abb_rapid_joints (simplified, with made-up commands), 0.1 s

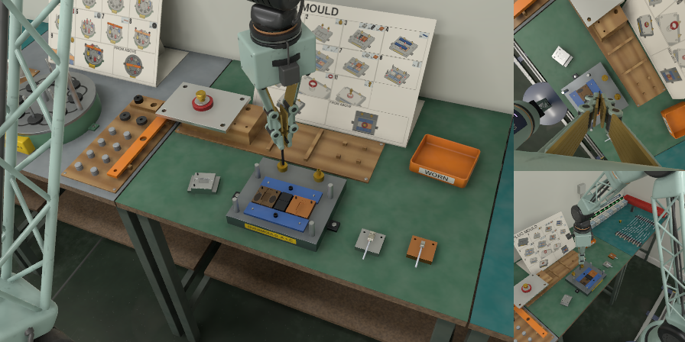R joints 9 24 118 1 38 122, 652 -100 956, -1 1 -100, 75 -67 -1, 3. Torso joints 34. Base. Camera -55 -458 1672, 60 36 -72, 44 -90 -9
MoveAbsJ [9.3,24.2,117.8,0.6,38.4,121.9], v10, fine, tool0;
g_MoveTo 3.4;
Set_torso [34.5];
Set_base [0.0,0.0,0.0];

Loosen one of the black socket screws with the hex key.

MoveAbsJ [10.8,23.8,119.7,-0.4,36.9,135.7], v200, fine, tool0;
g_MoveTo 0.0;
Set_base [0.0,-0.2,0.0];
